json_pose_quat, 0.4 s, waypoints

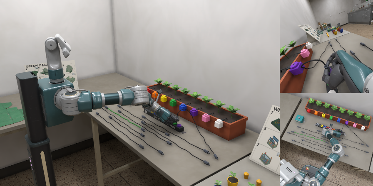R 694 -229 69, 74 -38 -55, -42 -91 6, 2, tips 17 34 106, 19 57 108, 7 45 62, -10 43 55, -22 42 50. Base. Camera -342 -1390 836, 51 78 -35, 83 -56 -4
{"arm": {"position": [0.694, -0.229, 0.069], "rotation": [0.127, 0.864, -0.175, 0.454], "gripper": 0.002, "thumb": [0.017, 0.034, 0.106], "index": [0.019, 0.057, 0.108], "middle": [0.007, 0.045, 0.062], "ring": [-0.010, 0.043, 0.055], "little": [-0.022, 0.042, 0.050]}, "base": [0.000, 0.000, 0.000]}

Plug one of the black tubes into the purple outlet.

{"arm": {"position": [0.695, -0.231, 0.068], "rotation": [0.127, 0.862, -0.175, 0.459], "gripper": 0.000, "thumb": [0.018, 0.044, 0.101], "index": [0.022, 0.044, 0.100], "ring": [-0.011, 0.044, 0.055]}}
